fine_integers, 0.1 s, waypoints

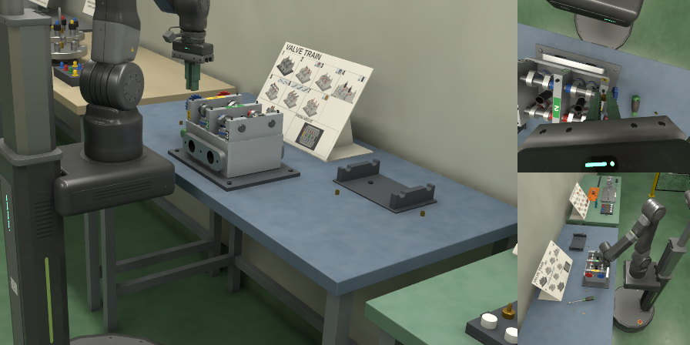R 335 79 213, 0 -1 -100, -31 95 -1, 9. Base. Camera -646 -1530 695, 57 74 -36, 81 -59 5
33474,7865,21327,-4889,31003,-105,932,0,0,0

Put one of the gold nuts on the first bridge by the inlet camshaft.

33467,7894,20279,-4872,30976,-1,663,12,22,-2
